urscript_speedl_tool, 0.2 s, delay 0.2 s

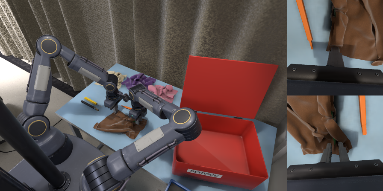R -27 833 612, 0 100 0, 54 0 84, 17. L -166 840 691, 0 100 0, -54 0 -84, 0. Base. Camera 868, 0 72 70, 100 0 0

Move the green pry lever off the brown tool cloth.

speedl(in_tool([0.004, -0.016, 0.010, 0.00, 0.00, 0.00]), a=5) # right
rq_move(216) # right
speedl(in_tool([0.000, 0.000, 0.010, 0.00, 0.00, 0.00]), a=5) # left
rq_move(248) # left
set_base([0.000, 0.000, 0.00])
